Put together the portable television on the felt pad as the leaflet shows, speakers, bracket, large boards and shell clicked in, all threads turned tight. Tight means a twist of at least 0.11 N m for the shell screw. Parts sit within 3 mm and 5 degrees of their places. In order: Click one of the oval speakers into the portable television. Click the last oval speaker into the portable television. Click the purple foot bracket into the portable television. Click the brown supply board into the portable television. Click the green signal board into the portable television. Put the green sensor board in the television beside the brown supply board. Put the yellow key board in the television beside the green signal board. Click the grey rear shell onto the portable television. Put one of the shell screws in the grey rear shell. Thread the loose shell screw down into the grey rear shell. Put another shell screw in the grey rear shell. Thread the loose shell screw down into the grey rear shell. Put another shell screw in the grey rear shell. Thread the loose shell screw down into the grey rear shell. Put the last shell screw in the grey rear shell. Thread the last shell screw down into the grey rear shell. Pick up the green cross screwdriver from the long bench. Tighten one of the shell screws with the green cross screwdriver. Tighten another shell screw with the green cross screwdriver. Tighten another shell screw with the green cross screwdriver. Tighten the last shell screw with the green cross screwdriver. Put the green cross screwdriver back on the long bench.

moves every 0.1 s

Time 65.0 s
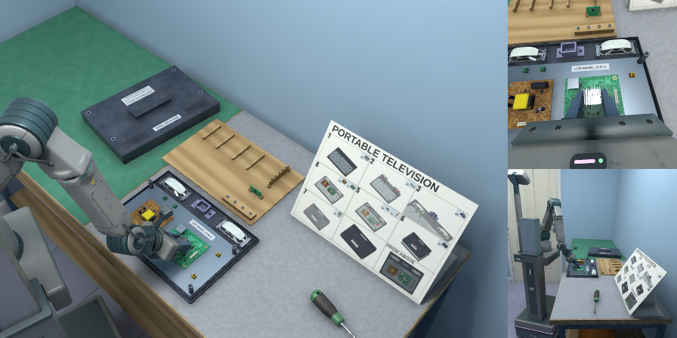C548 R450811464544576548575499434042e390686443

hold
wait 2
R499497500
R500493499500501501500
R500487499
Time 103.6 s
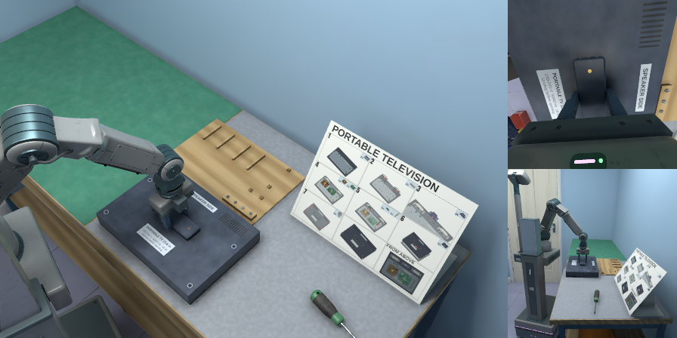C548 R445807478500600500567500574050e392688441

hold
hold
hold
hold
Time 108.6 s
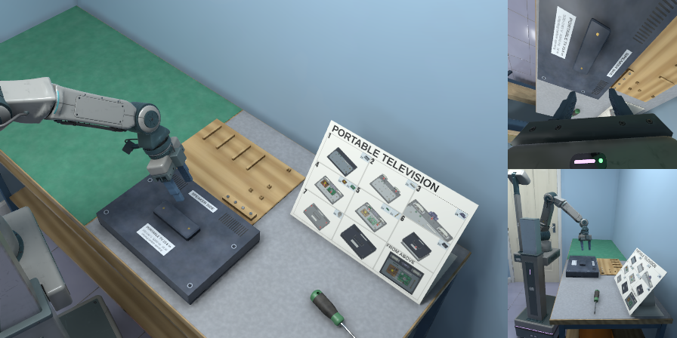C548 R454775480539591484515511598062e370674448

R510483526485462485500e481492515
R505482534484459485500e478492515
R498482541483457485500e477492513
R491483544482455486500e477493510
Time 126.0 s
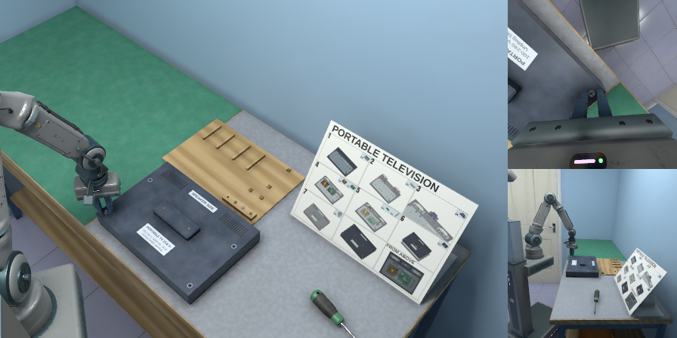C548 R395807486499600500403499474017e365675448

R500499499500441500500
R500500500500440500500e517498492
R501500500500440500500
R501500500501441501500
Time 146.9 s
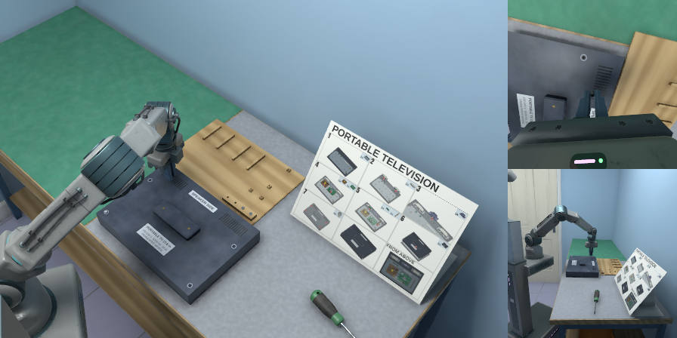C548 R437799511500600500534500594008e431700432

R468503506500445500500e508510502
R468504506500446500500e508511504
R469504507500448501500e507512506
R474503506500457501500e506511506
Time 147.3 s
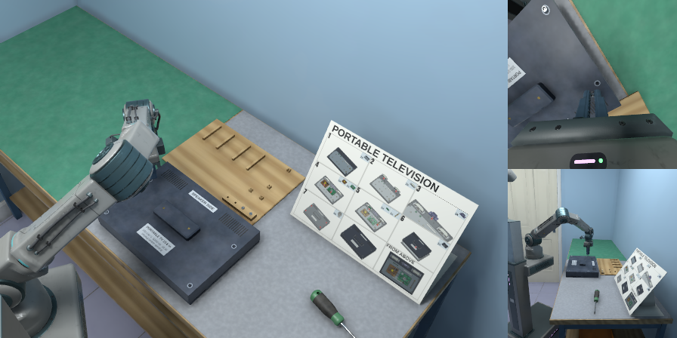C548 R424800513500600500461500592008e434704433

R482502504500469500500e504508505
R490501502500482500500e502504503
Re501502501
R499500500
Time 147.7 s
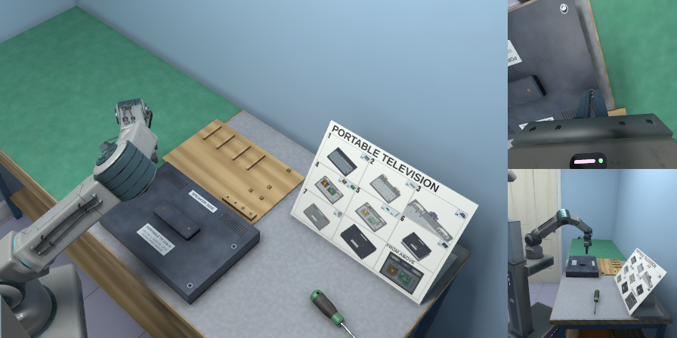C548 R420801514500600500441500581008e435707434

R500500499500500500500
hold
hold
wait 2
R503502501
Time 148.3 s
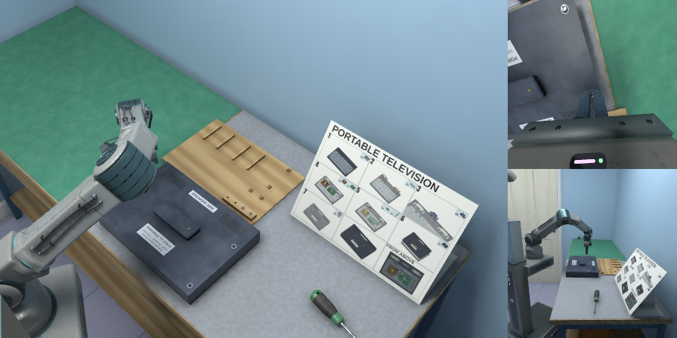C548 R420801514500600500441500581008e435707434

R505505502
R505508503
R503509502500500499500
R501509501
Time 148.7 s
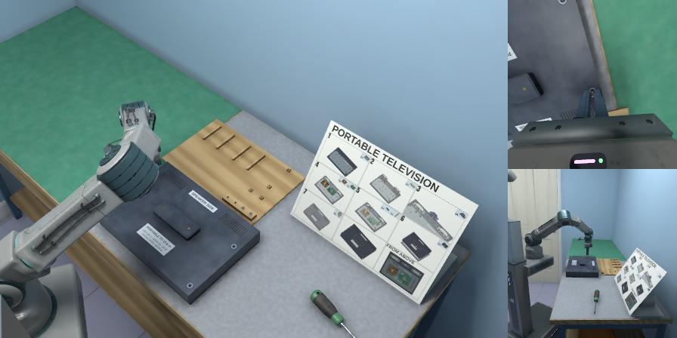C548 R422804515501600500441500581008e436708435

R500509500
R500508500
R500506500
hold
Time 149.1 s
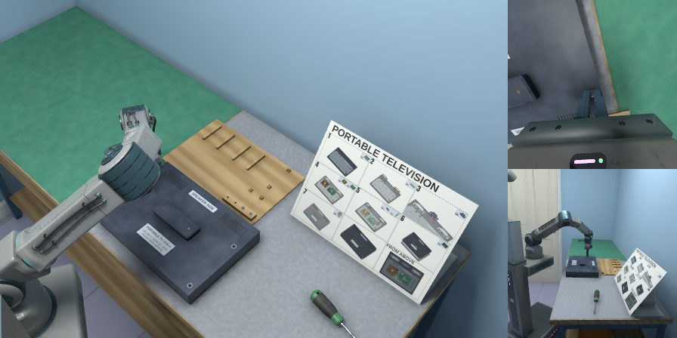C548 R422807515501600500441500581008e436710437

R500501500
hold
hold
R500500500500523500500e496496502
R500500500500547500500
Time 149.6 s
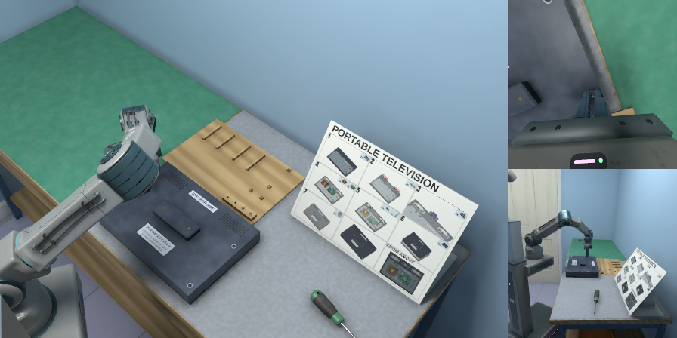C548 R422807515500600500459500591008e435709437

R500500500500559500500
R500500500500560500500e484483507
R500500500500560500500
R500500500500559499500
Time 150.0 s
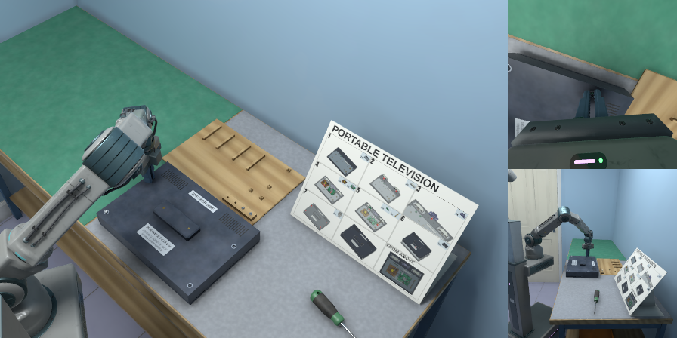C548 R422807515500600500541500591008e429702440

R501500500500559499500e482485509
R501500500500560499500
R500500500500560500500
R500500500500560499500e481488509
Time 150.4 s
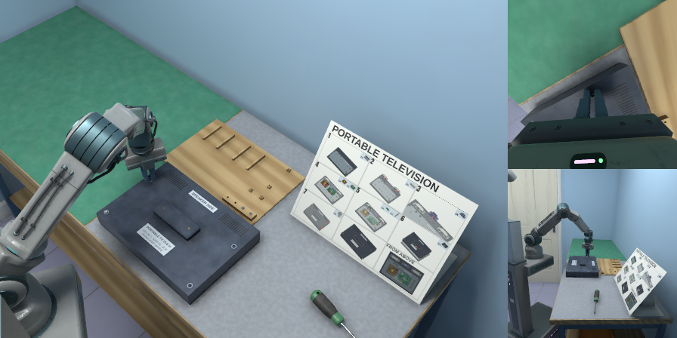C548 R422807515500600500596500530008e421696444

R500500500500559499500
R500500500500559500500
R500500500500560500500
R500500500500560499500e481492509
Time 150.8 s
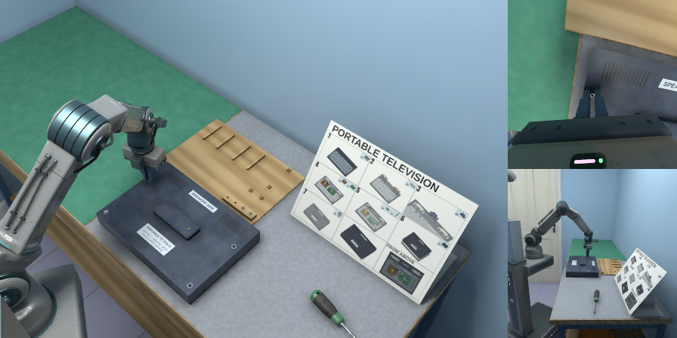C548 R422807515500600500585500448008e413692448

R500500500500560499500
R500500500501559499500
R500500500501559499500
R500500500500559500500e483495509
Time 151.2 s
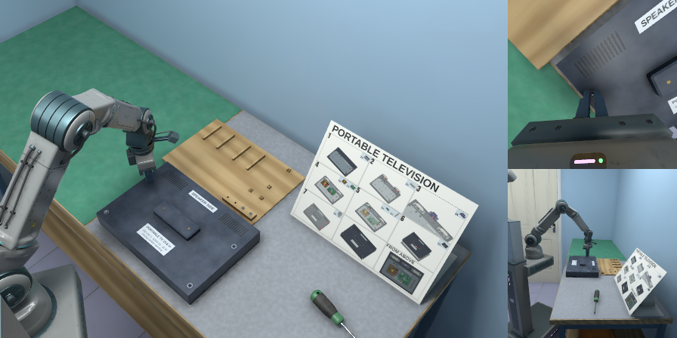C548 R422807515501600500518500402008e405689452

R500500500500560500500
R500500500500560500500
R500500500500560499500e484497509
R500500500500559499500
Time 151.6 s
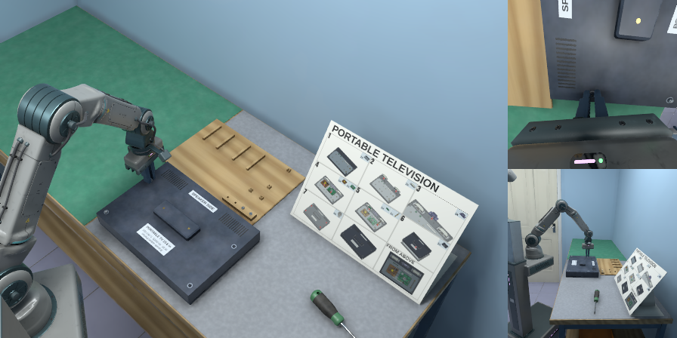C548 R422807515500600499438500422008e398688456

R500500500501559500500
R500500500501559500500
R500500500500560499500
R501500500500556499500e484500509
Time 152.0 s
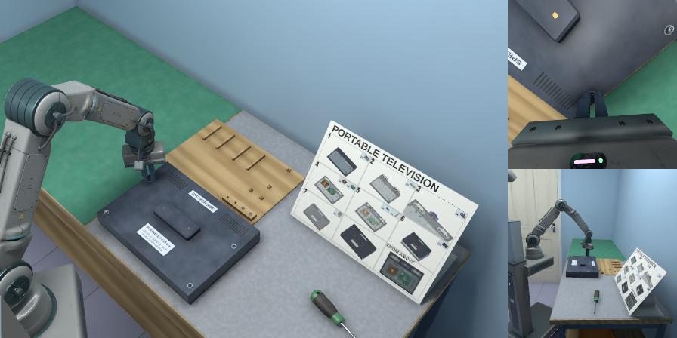C548 R422807515500600500400500494008e391687460

R501500500500536499500
R501500500500514500500
hold
hold
R501500501500500500510
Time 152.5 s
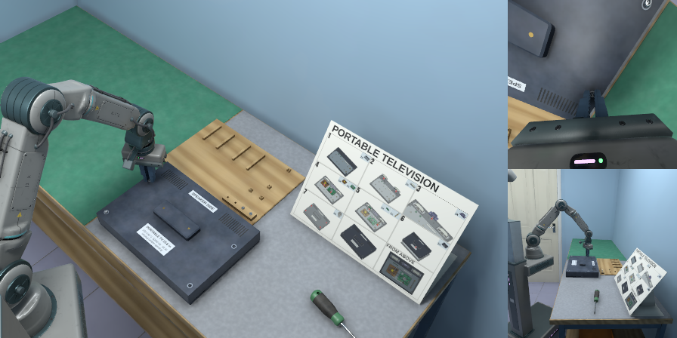C548 R422807515500600500401500516008e389687461

R500500501500500500508
hold
hold
hold
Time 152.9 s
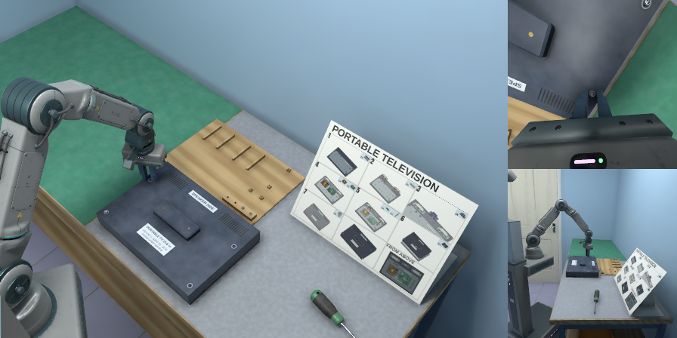C548 R422807515500600500401500516016e389687461

hold
R500500499500496500500
R500500499500476500500
R500499500500455500500
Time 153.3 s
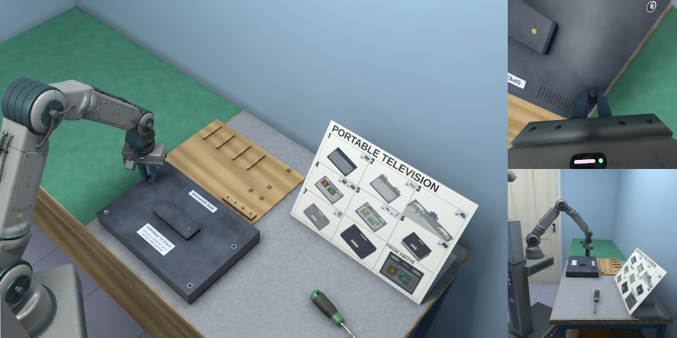C548 R422807515500600500400500504016e389687460

R501499500500443500500e517500489
R500500500500440500500
R500500499500440500500
R499500500500440500500
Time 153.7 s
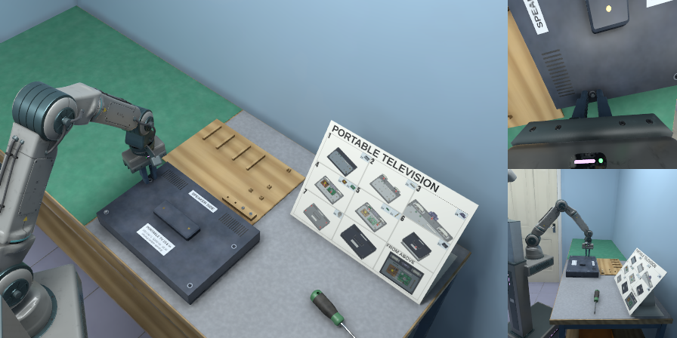C548 R422807515501600500430500429016e396687456

R500500500500441501500e520503490
R500500500499441501500
R501500500499441500500
R499500500500440500500e519505490
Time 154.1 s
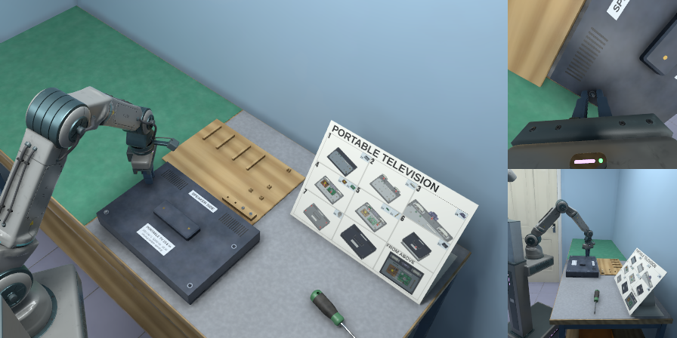C548 R422807515501600500506499400016e403689453

R499500500500440500500
R501500499500440501500
R500501500499441501500e520508490
R500500500499441500500
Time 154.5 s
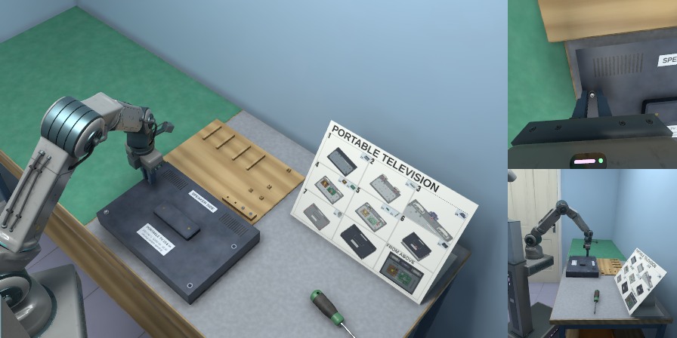C548 R422807515500600500579500439016e411691449

R500500500500440500500
R499500500500440500500e521510490
R500500500500441500500
R501500500500441501500
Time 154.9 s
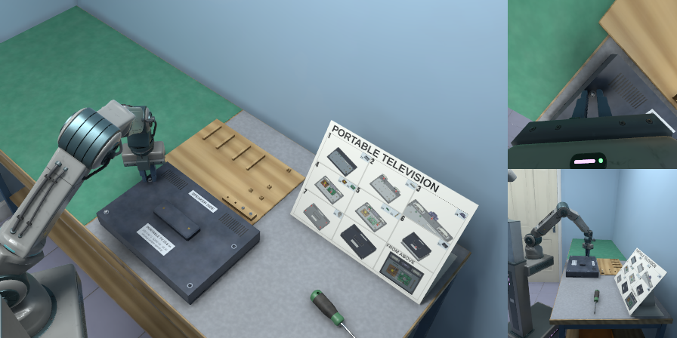C548 R422807515501600500598499518016e419695444

R500500500499440501500e520514491
R499500500500440500500
R500501500500441500500e519515491
R500500500500441500500
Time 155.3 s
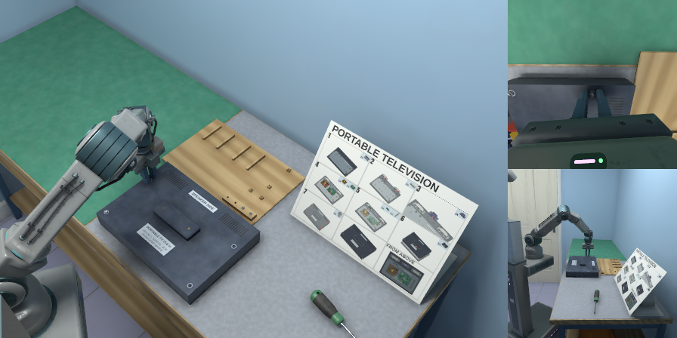C548 R422807515500600500551500586016e427701441

R500500500500440500500e519517492
R499500500500440500500
R499501499499441500500
R500500500499444500500e515518494
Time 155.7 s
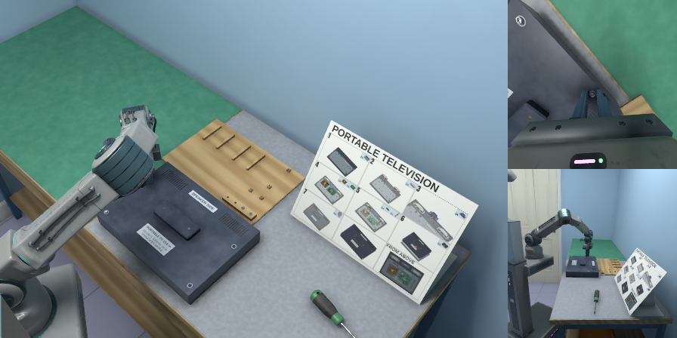C548 R422807515501600500470500595016e434707438

R500500500500464500500
R500500500500485500500
hold
hold
